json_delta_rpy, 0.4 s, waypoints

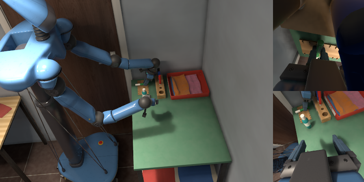R 581 -9 928, 14 70 -71, 98 -19 0, 94. L 558 319 804, -42 0 -91, -1 -100 0, 17. Base. Camera 582 -1230 2217, -5 72 -69, 99 -4 -11

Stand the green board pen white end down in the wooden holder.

{"left": {"position": {"x": -1.0, "y": 0.5, "z": 19.1}, "rotation": {"roll": -0.2, "pitch": -2.7, "yaw": 0.0}, "grip": 0.13}, "base": {"forward": 0.1, "left": 0.0, "turn_left": 0.0}}
